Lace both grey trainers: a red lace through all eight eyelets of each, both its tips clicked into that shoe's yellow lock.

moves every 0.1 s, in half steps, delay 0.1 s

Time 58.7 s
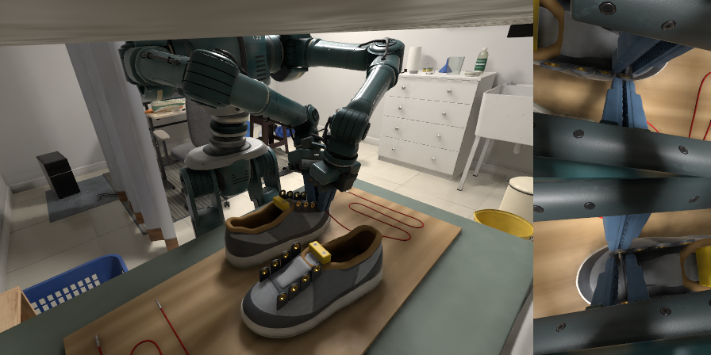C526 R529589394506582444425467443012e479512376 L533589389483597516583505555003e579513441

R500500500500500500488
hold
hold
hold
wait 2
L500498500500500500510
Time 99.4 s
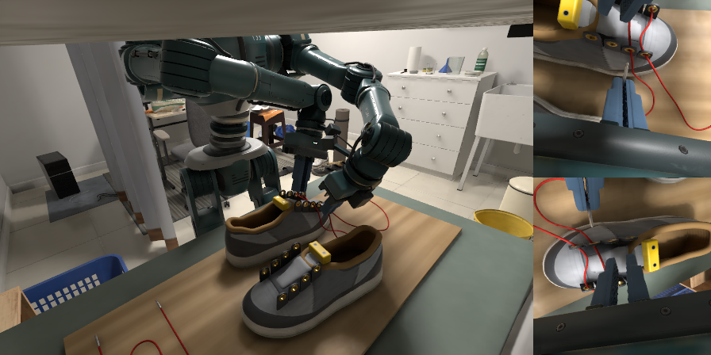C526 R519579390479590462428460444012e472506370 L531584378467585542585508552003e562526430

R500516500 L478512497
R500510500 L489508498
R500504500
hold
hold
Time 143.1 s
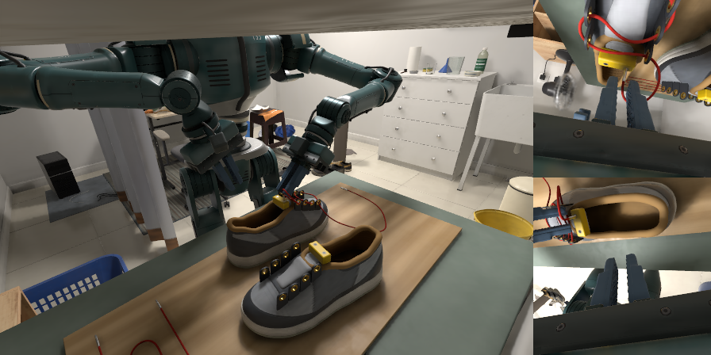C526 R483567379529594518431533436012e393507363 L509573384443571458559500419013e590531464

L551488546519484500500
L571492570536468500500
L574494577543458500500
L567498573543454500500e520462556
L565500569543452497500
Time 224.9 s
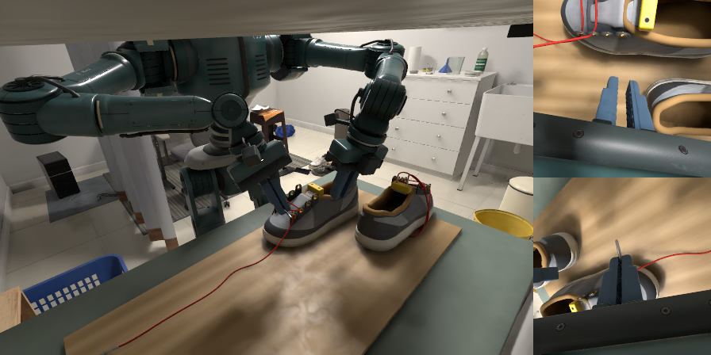C526 R508573361540590484413532463003e411516357 L538573380477597510591518537012e582512444

R477486461505528508500 L494484534484550499500
R479486462503530509500 L494482534484560499500
R479486462503530509500 L493484536483566501500
R480486461503532509500 L491486535483572501500
R480486461503532509500 L491488532484578499500
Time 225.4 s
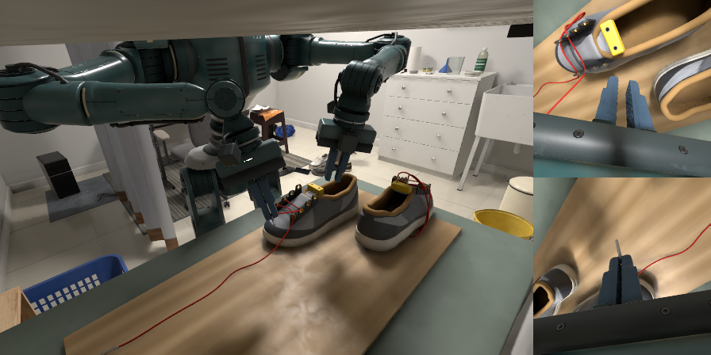C526 R502570352529594479404526487003e411513357 L537569389482598505598518487012e587510450

R480484461502532508500 L491490528482582498500
R481484459500532507500 L491492525484580499500e511490517
R481486459500532507500 L491496521485580497500
R481486459498530506500 L490498515486580493500
R481486456497528508500 L490500512488580490500
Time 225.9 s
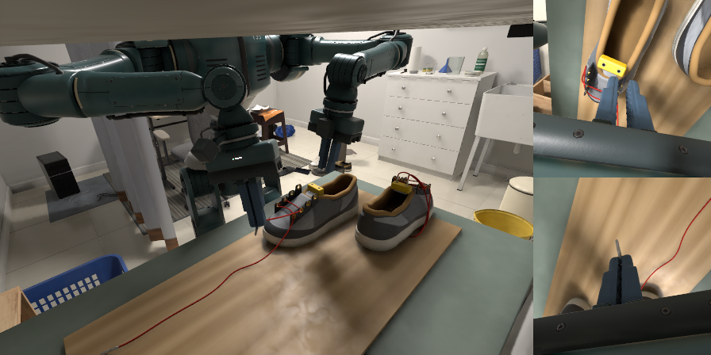C526 R496565341514596474404519518003e413511356 L535567397487599501561509421012e590508455

R482486457498526506500 L486502507492580483500
R482486457497524505500 L482504505495582478500
R482486455495520504500 L480506501502584475500
R484486456496518502500 L478506497509584472500
R484486459499514502500 L476508494515586469500e444478432
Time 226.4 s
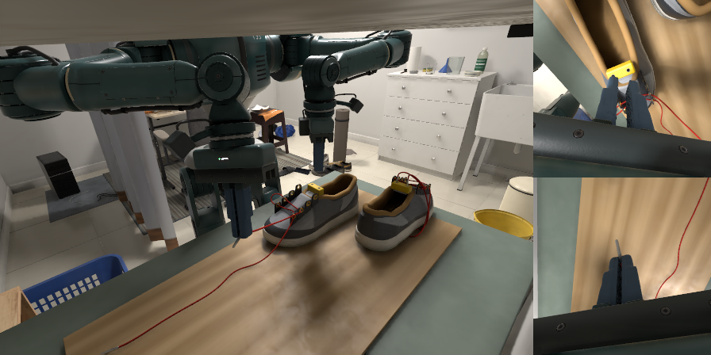C526 R491561329503595470410515541003e415508356 L531567399504600499486500401012e585506448

R486486462499508502500 L472510491519586467500e435474431
R489490469 L472512489527586465500
R492494476500502500500 L471514486535584465500
R495494485 L479510489525558476500
L491504496511524490500
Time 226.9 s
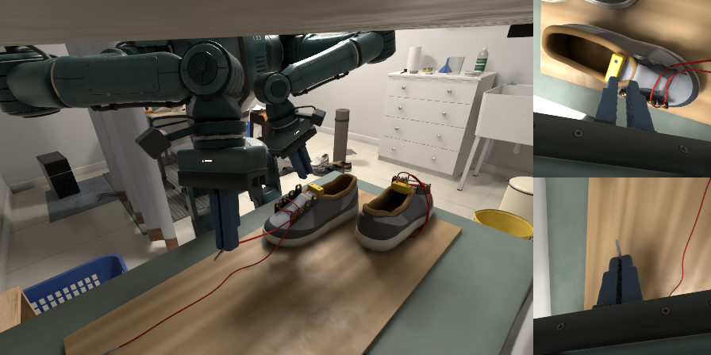C526 R487558319499595469413515547003e415507356 L523570396538592504424534445012e566501429

L500500500
L502500501500500500500
hold
hold
R502502504501504498500
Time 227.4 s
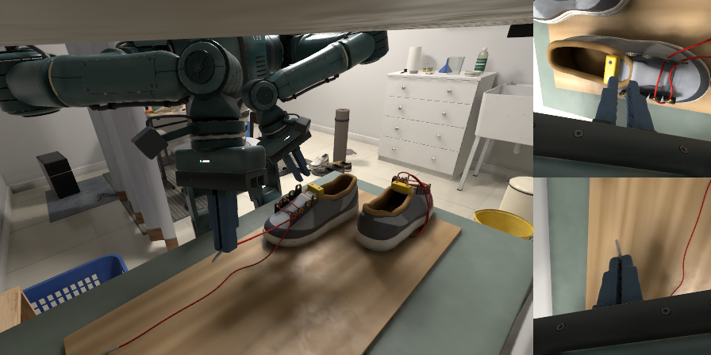C526 R487558319499595469413515547003e415507356 L522571396543590505420540455012e562501427

R512510518511522498500
R523518534522540495500
R530522541526550493500
R533524545526554493500
R541532558533570497500
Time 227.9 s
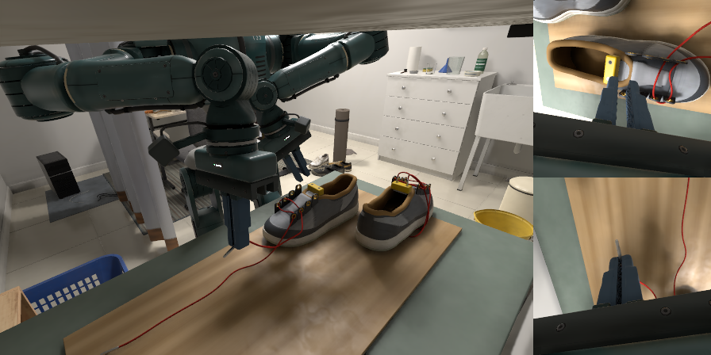C526 R491561325497598483429510570003e421509355 L522571396543590505420540455012e562501427

R549538571538584504500
R554540574538586511500
R553538573534582517500
R551536572528576523500
R546532568523570527500
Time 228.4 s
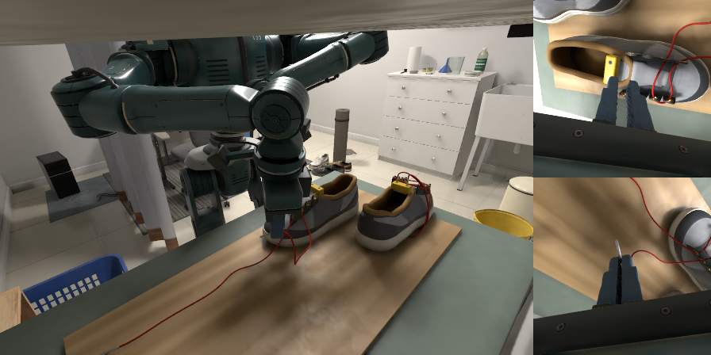C526 R505572343492598520497480598003e438517357 L522571396543590505420540455012e562501427

R544530565519562529500
R542530563514556530500 L499502497
R542528563508550532500 L496512488
R542526561504546534500 L491522480
R538524558500540536500 L493524481
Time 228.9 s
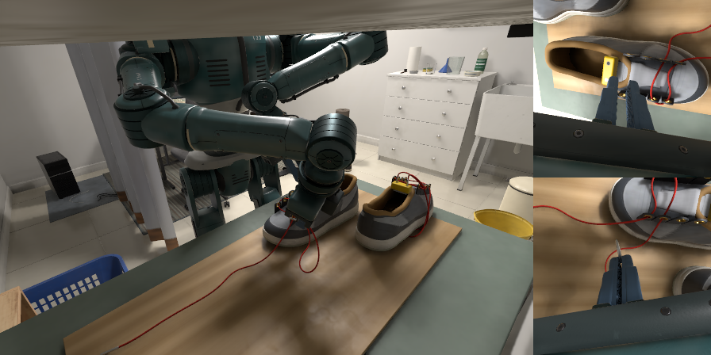C526 R518580362485590542558474577003e455524363 L521572395543590505420540455012e561502427

R536522555497536534500 L494524487
R530520549497528527500 L497522493
R524518540498518518500 L498520499
R517516528499508509500 L500520500
R511514519 L500518500
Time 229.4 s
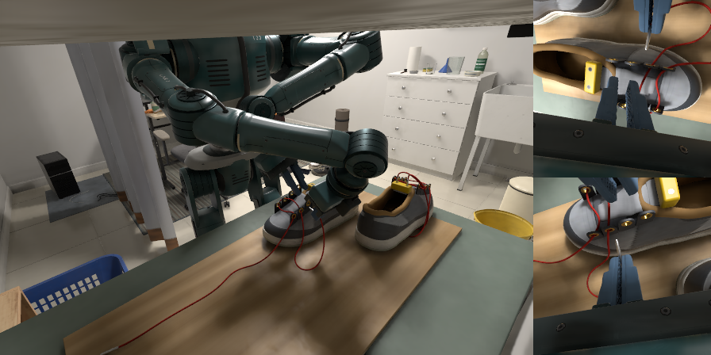C526 R528586377474584547583495555003e472527374 L520579392543590505420540455012e558506425

R505508510 L500510500
hold
hold
hold
hold
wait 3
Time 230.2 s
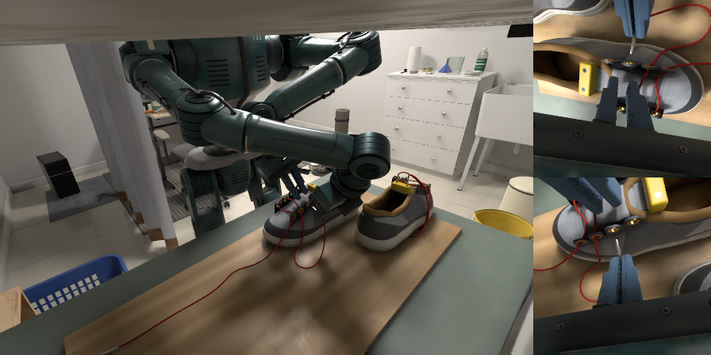C526 R529588378474584547583495555003e472528374 L520581392543590505420540455012e558507425

hold
hold
R497498505 L502504497
R492496509 L504508493498502499500
R488496514 L504510493
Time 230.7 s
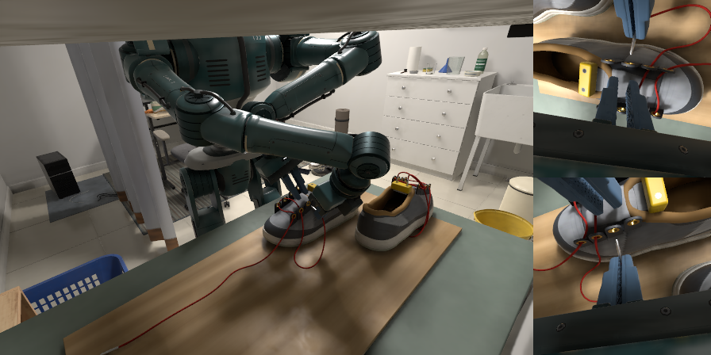C526 R528588379474584547583495555003e472528374 L520581391543590505420540455012e558507425

R486496517 L503508495
R487496520 L503508495
R488496518 L503508495
R492496512 L502504497
hold
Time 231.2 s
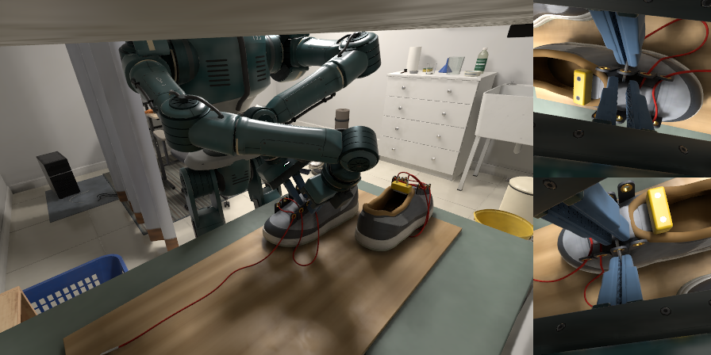C526 R525587383474584547583495555003e466529370 L522584390543590504420540456012e558508425

hold
L500500500499500502488
hold
L500500500500500500500
hold
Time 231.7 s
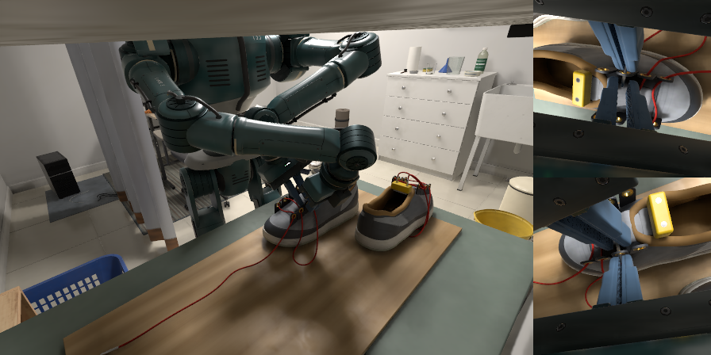C526 R525586384474584547583495555003e466529370 L522584390542591503420539455012e558508425

hold
hold
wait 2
R500500500500500500510
hold
hold
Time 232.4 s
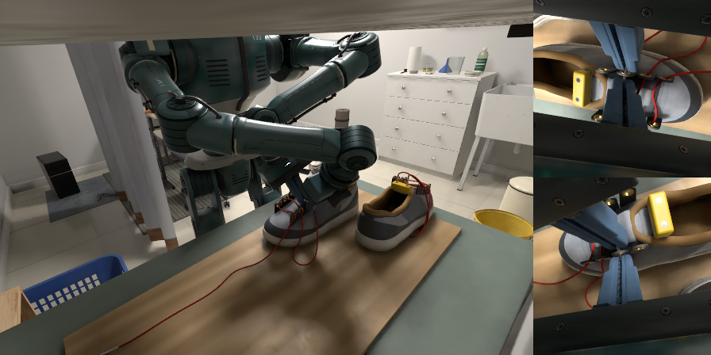C526 R525586384474584547583495555008e466529370 L522584390543590504420540455003e558508425

hold
R501494498 L498498503
R502484497 L493496510
R503478495 L490496515
R503478495 L488496518
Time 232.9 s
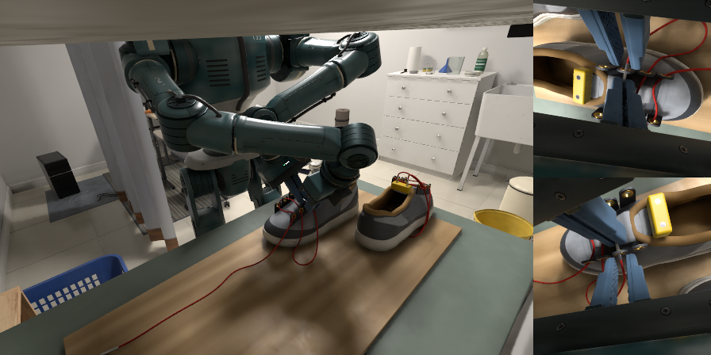C526 R525584383474584547583495555013e466528370 L521583391543590503420540455003e558508425

R502482497 L488496518
R500486500 L487496520
R499488502499500497508 L489494517497500501500
R496488502501502491500 L491492511492500505500
R494490506502502487500 L494492506487498508500
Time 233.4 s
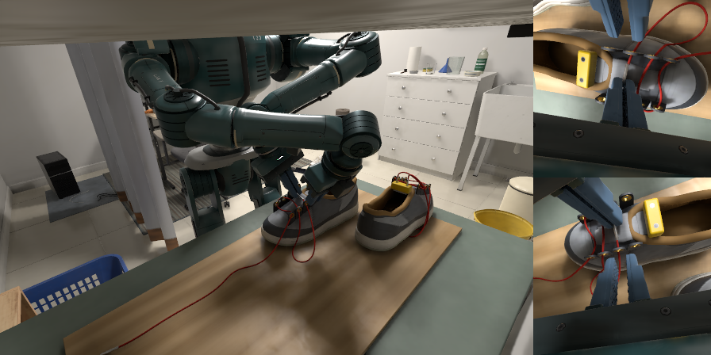C526 R525580383475585547583494555014e465526369 L518582396542591502420539455003e558508425

R493496507501502484500 L498494503485498509500
R493498507501502484500 L499494502483498511500
R493496507501502484500 L499494502482498512500
R495496508502502482500 L497494501481498511500
R492498509501502479500 L498494499477498514500
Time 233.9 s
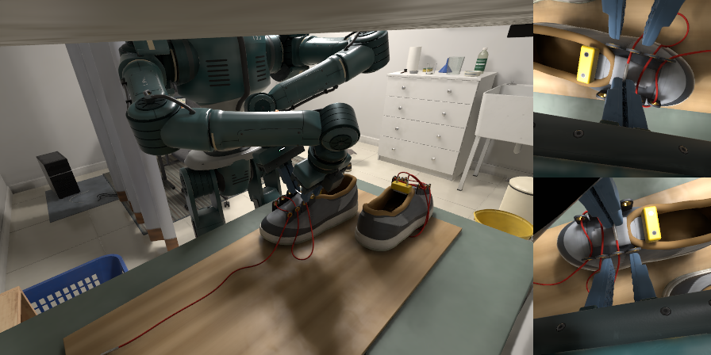C526 R524578385490587548582480554021e453528363 L517580397532594488417522449003e566506430

R489498510500502478500 L500494500473498516500
R491498511500502478500 L500492500473498516500
R495498508501502484500 L499494502481498511500
hold
L500500500499500502500
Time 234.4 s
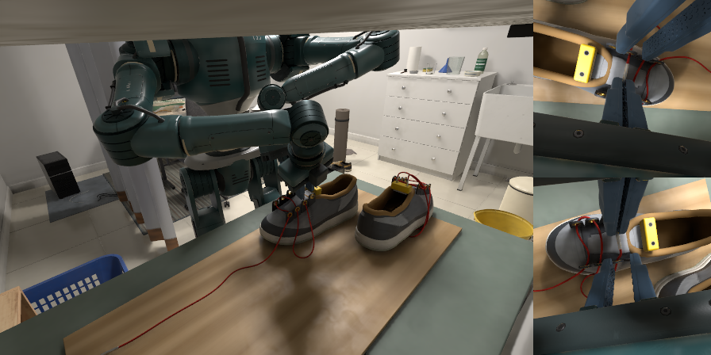C526 R522578387506588548578466552021e443531361 L516578397521592468417500445003e574506435

R500500500
hold
R499500502500500500492
R497506508
R496512517
